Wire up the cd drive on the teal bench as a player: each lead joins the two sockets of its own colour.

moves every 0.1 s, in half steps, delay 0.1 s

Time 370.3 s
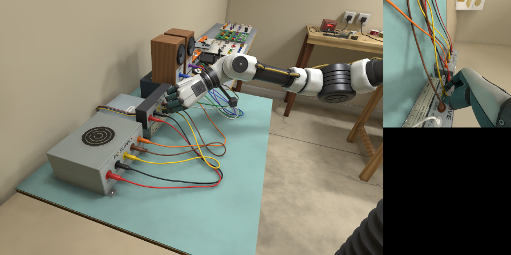C536 R486597401422558522468493406000t513536624i517556626m507545563r489543556l478542551e609570403

R496496501
R494496500
R493494502
R491496501
R491496503
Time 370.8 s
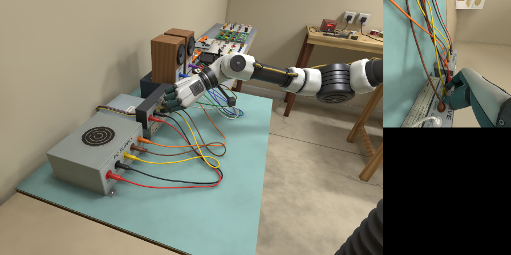C536 R485597401422558522468493406000t514536624i516556626m507545563r490543556l478542551e608569402

hold
R493496502
hold
hold
R491496503t503525490i505473487
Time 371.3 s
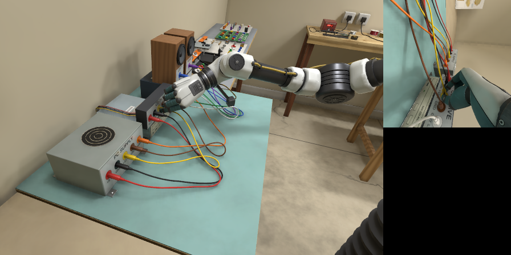C536 R485597401422558522468493406000t514537624i516556626m507545563r490543556l478542551e607569401

R489496503t503527489i505472486
R488496504t503527488
R491496503
R491496501
R490496499
